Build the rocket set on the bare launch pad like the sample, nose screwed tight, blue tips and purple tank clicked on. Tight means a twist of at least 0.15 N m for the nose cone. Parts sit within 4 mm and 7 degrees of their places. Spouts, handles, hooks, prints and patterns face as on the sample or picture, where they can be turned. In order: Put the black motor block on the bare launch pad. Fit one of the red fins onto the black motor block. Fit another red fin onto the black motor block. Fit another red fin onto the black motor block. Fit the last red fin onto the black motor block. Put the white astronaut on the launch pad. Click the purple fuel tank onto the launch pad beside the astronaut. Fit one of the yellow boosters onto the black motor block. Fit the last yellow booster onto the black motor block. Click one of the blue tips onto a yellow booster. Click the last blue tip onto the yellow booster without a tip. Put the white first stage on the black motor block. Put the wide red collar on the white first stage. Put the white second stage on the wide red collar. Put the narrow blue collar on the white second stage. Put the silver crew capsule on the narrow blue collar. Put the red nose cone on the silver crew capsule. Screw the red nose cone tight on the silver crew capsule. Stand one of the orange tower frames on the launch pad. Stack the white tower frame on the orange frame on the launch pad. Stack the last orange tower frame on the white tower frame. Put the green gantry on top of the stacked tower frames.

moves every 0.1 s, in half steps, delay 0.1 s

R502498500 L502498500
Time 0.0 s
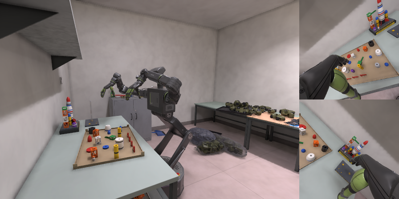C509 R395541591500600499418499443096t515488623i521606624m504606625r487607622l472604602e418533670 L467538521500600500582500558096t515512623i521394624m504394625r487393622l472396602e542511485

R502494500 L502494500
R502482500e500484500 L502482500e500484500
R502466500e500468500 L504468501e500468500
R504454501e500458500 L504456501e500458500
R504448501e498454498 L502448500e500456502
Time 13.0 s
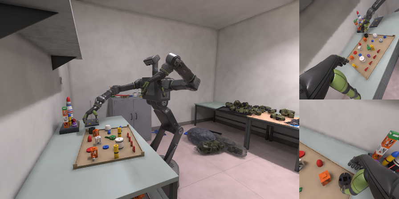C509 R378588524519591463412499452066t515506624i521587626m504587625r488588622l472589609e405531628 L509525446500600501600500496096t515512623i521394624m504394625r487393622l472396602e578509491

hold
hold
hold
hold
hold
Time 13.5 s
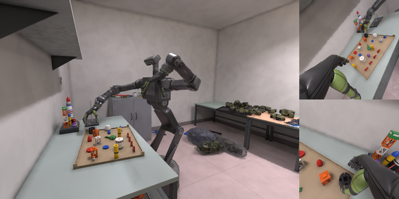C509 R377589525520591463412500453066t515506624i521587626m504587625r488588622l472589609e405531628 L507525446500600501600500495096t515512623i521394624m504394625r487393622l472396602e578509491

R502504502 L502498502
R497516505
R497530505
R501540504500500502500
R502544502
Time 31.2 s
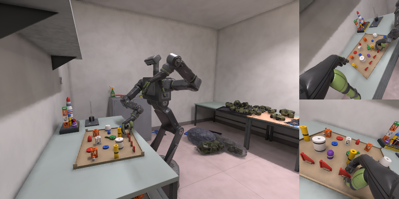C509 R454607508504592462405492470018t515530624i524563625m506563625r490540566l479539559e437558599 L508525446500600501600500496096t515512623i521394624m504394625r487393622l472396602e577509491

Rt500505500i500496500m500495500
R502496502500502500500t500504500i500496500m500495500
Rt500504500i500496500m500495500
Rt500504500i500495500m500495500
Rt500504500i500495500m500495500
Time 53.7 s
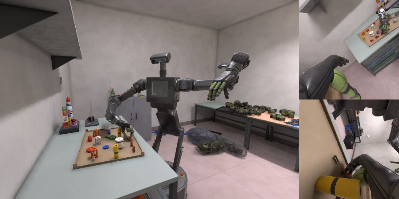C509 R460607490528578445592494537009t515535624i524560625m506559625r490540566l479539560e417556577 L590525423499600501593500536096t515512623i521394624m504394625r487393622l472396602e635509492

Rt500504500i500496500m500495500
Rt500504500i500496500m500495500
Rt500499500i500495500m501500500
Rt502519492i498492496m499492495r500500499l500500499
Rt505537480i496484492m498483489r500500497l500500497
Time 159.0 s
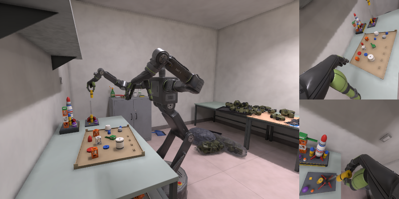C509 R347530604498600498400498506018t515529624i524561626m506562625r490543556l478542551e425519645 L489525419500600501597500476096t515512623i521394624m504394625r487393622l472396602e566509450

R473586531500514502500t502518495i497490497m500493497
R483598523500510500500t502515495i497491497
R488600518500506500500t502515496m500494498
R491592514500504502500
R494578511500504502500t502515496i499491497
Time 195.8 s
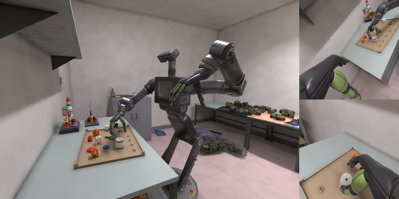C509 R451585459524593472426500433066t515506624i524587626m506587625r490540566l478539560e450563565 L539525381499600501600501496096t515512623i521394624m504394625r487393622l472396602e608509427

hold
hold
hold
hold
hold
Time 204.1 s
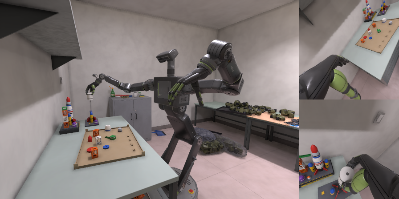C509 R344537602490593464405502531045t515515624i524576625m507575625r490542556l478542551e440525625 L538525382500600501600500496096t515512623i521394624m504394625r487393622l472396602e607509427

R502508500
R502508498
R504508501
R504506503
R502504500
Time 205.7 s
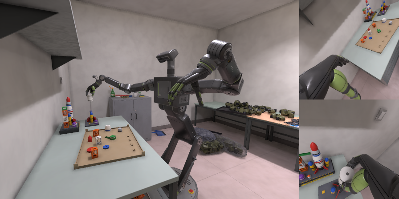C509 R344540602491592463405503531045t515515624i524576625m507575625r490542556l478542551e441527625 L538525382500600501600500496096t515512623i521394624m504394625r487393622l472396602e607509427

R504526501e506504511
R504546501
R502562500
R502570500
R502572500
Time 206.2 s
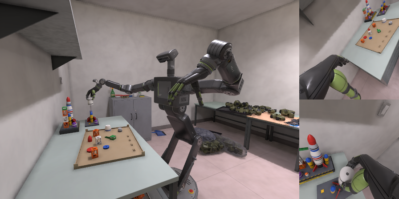C509 R344552602490592463405503531045t515516624i524576625m507575625r490542556l478542551e443530628 L538525382500600501600500496096t515512623i521394624m504394625r487393622l472396602e607509427

R504574501
R504574501
R502572498
R502572498
R502562500
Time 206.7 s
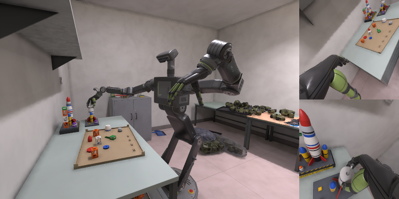C509 R344573602490592463405502531045t515515624i524576625m507575625r490542556l478542551e446536630 L538525382500600501600500496096t515512623i521394624m504394625r487393622l472396602e607509427

R502548500
R504530501
R504514501
hold
hold
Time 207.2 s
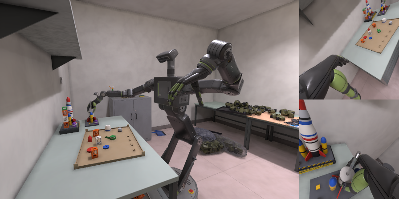C509 R343583602490592463405502531045t515515624i524576625m507575625r490542556l478542551e447541629 L538525382500600501600500496096t515512623i521394624m504394625r487393622l472396602e607509427

Rt502517497i499492499m499492498r500501500
Rt501506500i500497500m500497500
Rt500499500i500501500m500501500r500499500
Rt500497500i500503500m500503500r500499500
Rt500496500i500505500m500505500
Rt500492500i499509500m500509500r500500503l500498504
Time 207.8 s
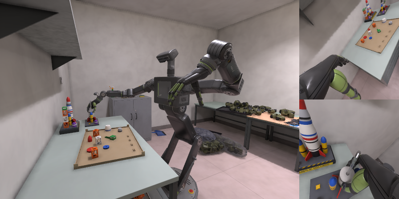C509 R344583602490592463405502531050t515513624i525578626m506578625r490542556l478542551e447541629 L538525382500600501600500496096t515512623i521394624m504394625r487393622l472396602e607509427

Rt500495500i499507500m500507500r500499504l500499503
Rt500498500i499503500r500499507l501498505
R502494500
R502484500r500500504l500500502
R500468502l500500502
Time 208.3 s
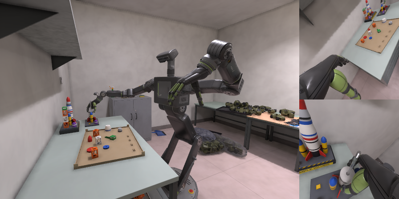C509 R344583601491592463405503531063t514508625i523585626m506585625r490541564l479539556e447541629 L538525382500600501600500496096t515512623i521394624m504394625r487393622l472396602e607509427

R500444502r500500502
R502422500l500500502
R504404499
R505396497l500500501e486462499
R509398486500498500500
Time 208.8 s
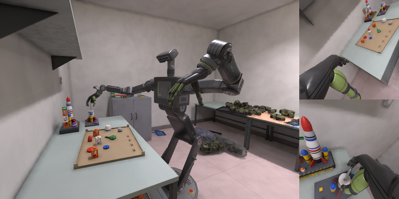C509 R344564601490592463405502531063t514508625i523585626m506586625r490541566l478540559e445535630 L538525382500600501600500496096t515512623i521394624m504394625r487393622l472396602e607509427

R517412469500496500500
R525438448500492500500
R531464431498490500500l501500501
R535496419498490500500
R538520414500488502500
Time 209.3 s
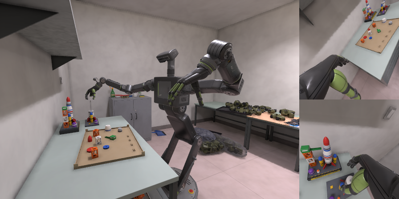C509 R350547588492592462403503525063t514508625i523585626m506586625r490541566l479539559e443530628 L538525382500600501600500496096t515512623i521394624m504394625r487393622l472396602e607509427

R541536410500488502500
R541542410498488500500
R538544412498488500500
R538546412500488500500
R539546410500488500500e495528473
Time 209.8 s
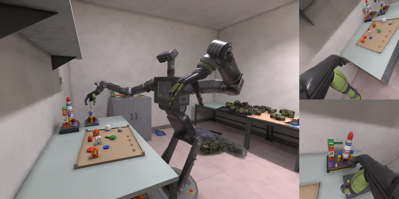C509 R361559560497592462401502513063t514508625i523585626m506586625r490541566l479539560e443539624 L538525382500600501600500496096t515512623i521394624m504394625r487393622l472396602e607509427

R539544410498488500500
R538544412498488502500
R540544414500488502500
R536540422500490500500
R530534433500492500500
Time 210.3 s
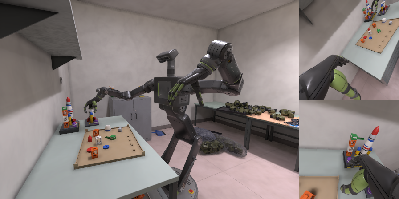C509 R370571538500592461400501503063t514508625i523585626m506586625r490541566l479539560e442546616 L538525381500600501600500496096t515512623i521394624m504394625r487393622l472396602e607509427

R522524451500494500500
R514514472498496500500
R506506489
hold
hold
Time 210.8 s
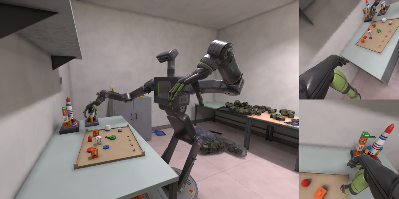C509 R374576528502592461400501499063t514508625i523585626m506586625r490541566l479539560e441551609 L538525381500600501600500496096t515512623i521394624m504394625r487393622l472396602e607509427

hold
hold
hold
R499498504
R499498506
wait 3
Ri500501500m500499500
Rt500496501i498506501m499489498
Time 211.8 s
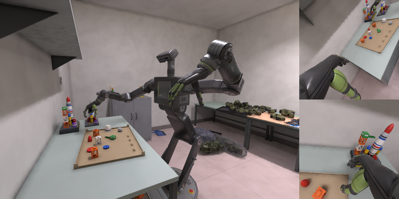C509 R374576528502592461400501499063t514508625i523585626m506586625r490541566l479539560e441551609 L538525381500600501600500496096t515512623i521394624m504394625r487393622l472396602e607509427

Rt500488500i495514500m499467479
Rt500483499i493517498m499462461
Rt501485498i494513497m500475457
Ri498506498m501492473
Ri499502499m501498489
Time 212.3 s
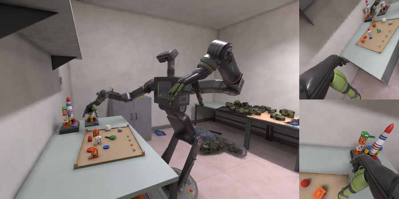C509 R374576528502592461400501499070t515489624i516605624m505544581r490541566l479539560e441551609 L538525381500600501600500496096t515512623i521394624m504394625r487393622l472396602e607509427

Rm500499496
hold
Rm500500499
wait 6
R502500500t500503501i500498501
R506500489500498500500t499517502i499483502
R511504476500496500500
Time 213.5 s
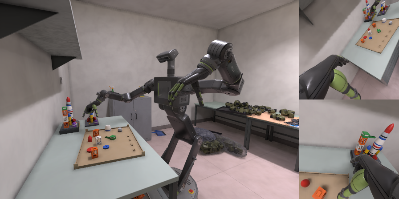C509 R374576528502592461400501499069t515490624i516604624m506543575r490541566l479539560e441551609 L538525381500600501600500496096t515512623i521394624m504394625r487393622l472396602e607509427

R519506455500494502500t500512500i500488500
R529510437500492502500t500504500i500495500m500500499l500500499
R537514420500488500500t501526498i502474498m500500497r500500498l500500498e495512446
R541516408500488500500t500500499i500501500m501500500r500499500l500499500e496512438
R544516403498488502500t500494499m500500501r500500501l500500501
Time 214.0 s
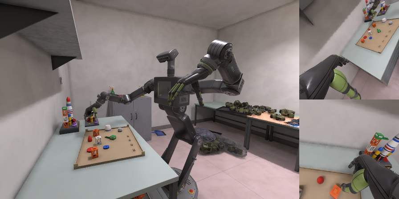C509 R381579511505592462400501491026t515517625i516574625m506543573r490540565l479539559e441554599 L538525381500600501600500496096t515512623i521394624m504394625r487393622l472396602e607509427

R544518403498488502500l500500501
R542516404500488502500
R542516406500486500500
R544518407498486500500
R544522407498488502500
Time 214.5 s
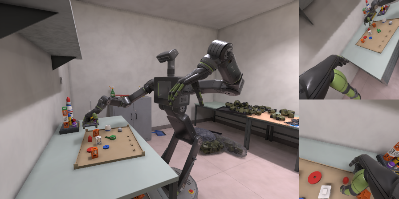C509 R394586480509592462403500477046t515505624i515588625m506543574r490540566l479539560e443558575 L538525381500600501600500496096t515512623i521394624m504394625r487393622l472396602e607509427

R541530410500490502500e518498424
R538536416500490502500
R533542427498490502500
R528542442498492500500
R518532463498494500500
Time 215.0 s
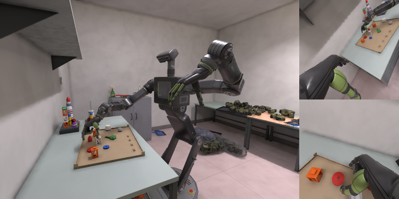C509 R403595459512592463405500469046t515505624i515589625m506543574r490540566l479539560e448558559 L538525381500600501600500496096t515512623i521394624m504394625r487393622l472396602e607509427

R511518478
R506508491
hold
hold
hold
R500502502
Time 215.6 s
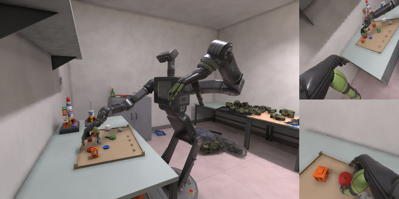C509 R405599454513592462406499467046t515505624i515589625m506543574r490540566l479539560e451558553 L538525381500600501600500496096t515512623i521394624m504394625r487393622l472396602e607509427

R500510502
R502522502
R501530504
R501532504
R502528502
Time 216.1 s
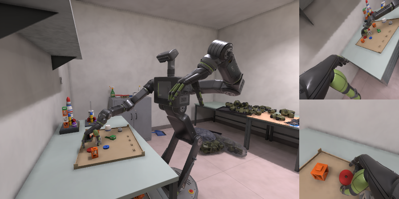C509 R405605454513592462406499467046t515505624i515589625m506543574r490540566l479539560e452559552 L538525381500600501600500496096t515512623i521394624m504394625r487393622l472396602e607509427

R502520502
R502510502
hold
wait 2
R499498504502500500500t500506500i500495500
hold
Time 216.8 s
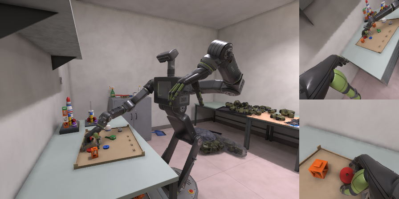C509 R405609454513592462406499467046t515505624i515589625m506543574r490540566l479539560e454560551 L538525381500600501600500496096t515512623i521394624m504394625r487393622l472396602e607509427

Rt500506500i500495500
Rt500505500i500495500
Ri500495500
Rt500504500i500495500
Rt500504500i500495500
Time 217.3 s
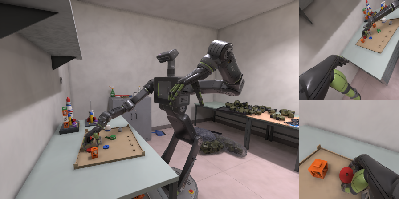C509 R405609454513592463406500467034t515513624i515581625m506543574r490540566l479539560e454560551 L538525381500600501600500496096t515512623i521394624m504394625r487393622l472396602e607509427

Rt500499500i500499500
Rt500505500i501494500m500500499r500500499l500500499
Rt500512499i501488499m500500497r500500497l500500497
Rt500518497i501483497l501500497
Rm500500497r500500497
R499496504t501519497i502482497m500500497r500500497l501501498
R499486504i502482497m500500497r500500497l501500498
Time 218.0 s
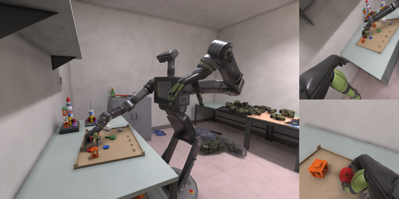C509 R405609454513592463406500467031t515515624i515578625m506544571r490540563l479539557e454560551 L538525381500600501600500496096t515512623i521394624m504394625r487393622l472396602e607509427

R498470508m500500497r500500497l500500498
R494450517498504500500m500500497r500500497l500500498
R490436531498510500500e476490528
R482430547500514500500m500500497r500501497l500501498
R475428564500518500500
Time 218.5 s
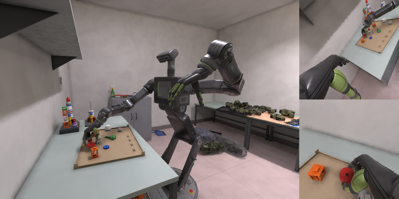C509 R404600458511592462404499470031t515515624i515578625m506544566r491540559l479540553e450559556 L538525381500600501600500496096t515512623i521394624m504394625r487393622l472396602e607509427

R470438578500522500500
R468448585500526500500m500501498r499501499l500501499
R465456593500528498500
R462464596500528498500e482492558
R460466596500528500500r500502499
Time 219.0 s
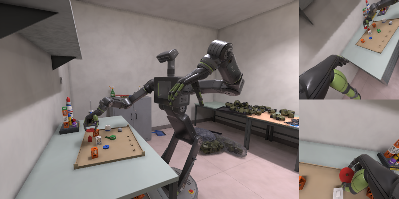C509 R395584479502592461400499492031t515515624i515578625m506544563r490542557l478541551e444559571 L538525381500600501600500496096t515512623i521394624m504394625r487393622l472396602e607509427

R460464598500530500500
R462466598500530498500
R462464596500528498500
R462464596500528500500e488482549
R462466594502528500500
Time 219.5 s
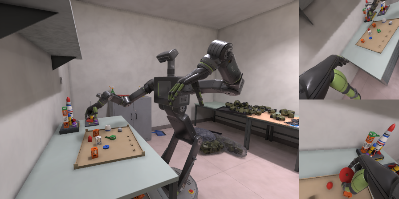C509 R383574508491592461403500523031t515515624i515578625m506545563r490543556l478541551e441555590 L538525381500600501600500496096t515512623i521394624m504394625r487393622l472396602e607509427

R462464596502530500500
R462464596500530500500
R462466596500528500500
R462466594500528498500
R460464596500530498500e495474536
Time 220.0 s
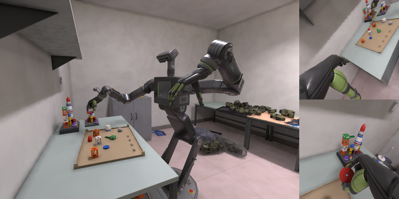C509 R373564534481592465413500549031t515515624i515578625m506545563r490543556l478541551e439551601 L538525381500600501600500496096t515512623i521394624m504394625r487393622l472396602e607509427

R460464596500530500500e493470533
R462464594500530500500
R462464596500530500500
R460464596500528500500
R462464594500528500500
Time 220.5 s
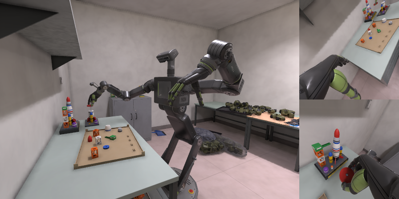C509 R363556558473592471428501569031t515515624i515578625m506545563r490543556l478541551e439545608 L538525381500600501600500496096t515512623i521394624m504394625r487393622l472396602e607509427

R462464594502530500500
R462466594502530500500
R462474594500528500500e494470511
R463484590500528502500e494472509
R467494581500526502500
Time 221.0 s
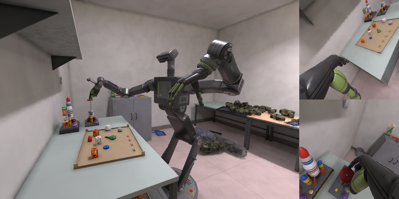C509 R351547587466592480452502588031t515515624i515578625m506545563r490543556l478541551e437536613 L538525381500600501600500496096t515512623i521394624m504394625r487393622l472396602e607509427

R472504568500522500500
R480508549502516500500
R490508531502510502500
R497504516
hold
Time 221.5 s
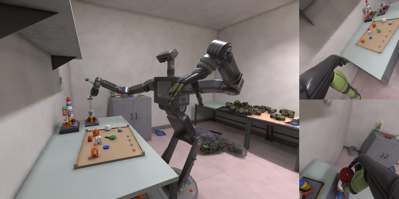C509 R345548601463592485466501594031t515515624i515578625m506545563r490543556l478541551e436534612 L538525382500600501600500496096t515512623i521394624m504394625r487393622l472396602e607509427

hold
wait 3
R502498500
R502498498
hold
hold
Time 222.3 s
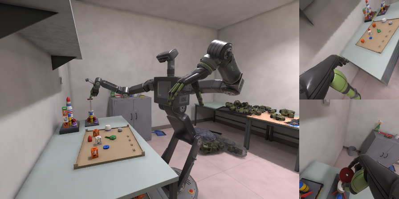C509 R344549601463592486466501594031t515515624i515578625m506545563r490543556l478541551e437535613 L538525382500600501600500496096t515512623i521394624m504394625r487393622l472396602e607509427

hold
R502500502t502519497
R504504501
R504508501
R502508502502500500500
R502510502
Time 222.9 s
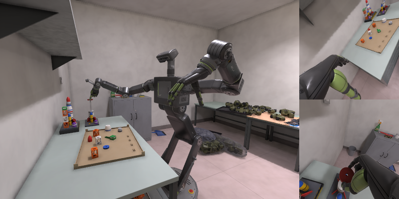C509 R345550601462592486466501594031t516515624i515578625m506545563r490543556l478541551e437535613 L538525382500600501600500496096t515512623i521394624m504394625r487393622l472396602e607509427

R502510500
R502506500
R502502502
hold
hold
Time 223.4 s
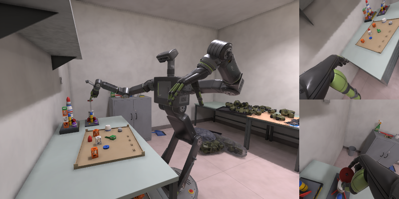C509 R345552601462592486466500594031t516515624i515578625m506545563r490543556l478541551e437536613 L538525382500600501600500496096t515512623i521394624m504394625r487393622l472396602e607509427

R502500500
R502512500
R502526500
R502546502
R502564502
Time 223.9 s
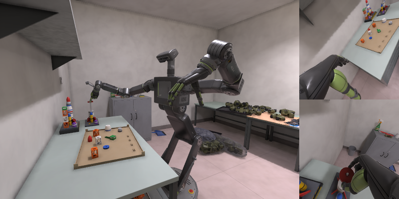C509 R345556601462592487467500594031t516515624i515578625m506545563r490543556l478541551e438538613 L538525382500600501600500496096t515512623i521394624m504394625r487393622l472396602e607509427

R502574500
R502572500
R502562502
R502550502e506514501
R502530500e502506500
